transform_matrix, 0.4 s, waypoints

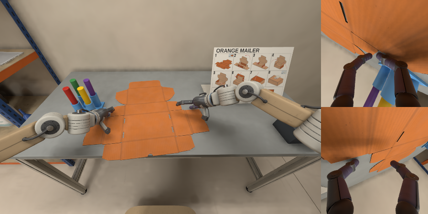R 598 -132 817, 48 53 -70, -26 85 47, 78, tips 0 -47 146, 0 48 147. L 562 268 800, 77 -4 -64, -39 76 -52, 9, tips 0 12 145, 0 -13 147. Base. Head 0 45. Camera 110 1 1299, 71 0 -71, 0 -100 0
right matrix: -0.839 -0.255 0.481 0.598 0.046 0.847 0.530 -0.132 -0.543 0.466 -0.699 0.817; gripper: 0.078; thumb: 0.000 -0.047 0.146; index: 0.000 0.048 0.147
left matrix: -0.511 -0.390 0.766 0.562 -0.645 0.763 -0.041 0.268 -0.569 -0.515 -0.641 0.800; gripper: 0.009; thumb: 0.000 0.012 0.145; index: 0.000 -0.013 0.147
base: 0.000 0.000 0.000
head: -0.001 0.784

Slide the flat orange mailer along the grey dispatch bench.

right matrix: -0.844 -0.251 0.474 0.542 0.050 0.842 0.536 -0.157 -0.534 0.477 -0.698 0.817; gripper: 0.083; thumb: 0.000 -0.053 0.146
left matrix: -0.516 -0.389 0.763 0.526 -0.643 0.764 -0.044 0.239 -0.566 -0.514 -0.645 0.800; gripper: 0.017; thumb: 0.000 0.020 0.148; index: 0.000 -0.014 0.147
base: 0.000 0.001 0.000
